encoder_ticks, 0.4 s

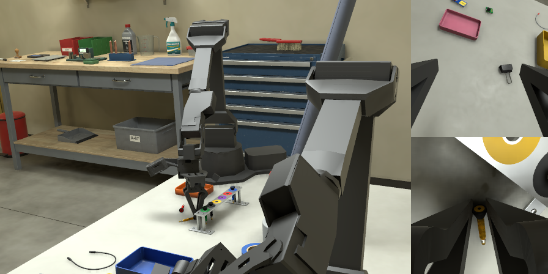R joints 68 3 131 3 33 66, 178 -158 14, 5 21 -98, -1 98 21, 10. L joints -57 -23 135 56 82 85, 308 546 199, 64 -52 -57, -47 -85 24, 66. Camera 289 1048 551, -12 -95 -27, -99 14 -6
2825,2085,3544,2083,2423,2796,10,1399,1787,3584,2682,2983,3016,66

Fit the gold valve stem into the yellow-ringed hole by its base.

2802,2034,3518,2128,2524,2776,0,1399,1787,3584,2682,2983,3016,66
